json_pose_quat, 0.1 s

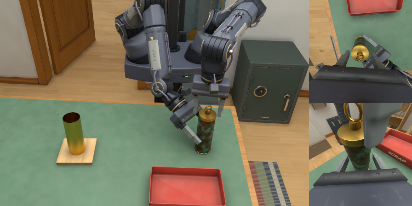R 619 75 910, 60 65 -47, 73 -68 0, 75. L 618 74 1010, 0 0 -100, -21 -98 0, 67. Base. Camera 1414 -120 1623, -81 2 -59, 2 100 1
{"right": {"position": [0.619, 0.075, 0.910], "rotation": [0.205, -0.786, -0.343, -0.471], "gripper": 0.075}, "left": {"position": [0.618, 0.074, 1.010], "rotation": [0.000, -0.994, 0.105, 0.001], "gripper": 0.067}, "base": [0.000, 0.000, 0.000]}

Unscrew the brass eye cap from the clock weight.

{"right": {"position": [0.618, 0.075, 0.910], "rotation": [0.206, -0.786, -0.342, -0.472]}, "left": {"position": [0.618, 0.074, 1.006], "rotation": [0.000, -0.983, 0.185, 0.002]}}
